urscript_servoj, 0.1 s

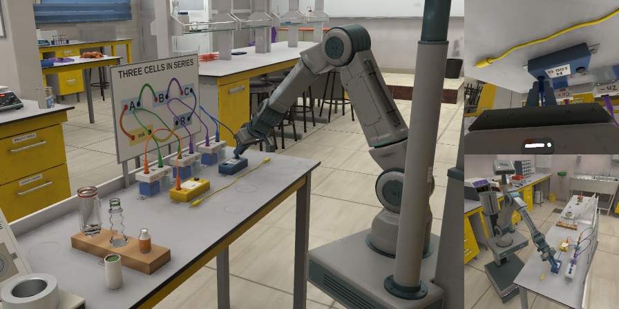R joints -16 24 -8 111 46 4 -44, 667 94 57, 68 10 -73, -14 99 0, 10. Torso joints 314. Base. Camera -609 926 530, 81 -51 -30, -54 -84 -2
servoj([-0.2737, 0.4108, -0.1444, 1.9381, 0.8087, 0.0622, -0.7695])
rq_move(232)
set_torso([0.314])
set_base([0.000, 0.000, 0.0000])

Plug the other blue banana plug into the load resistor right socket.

servoj([-0.2790, 0.4084, -0.1496, 1.9400, 0.8080, 0.0636, -0.7674])
rq_move(206)
set_base([0.000, 0.000, 0.0003])
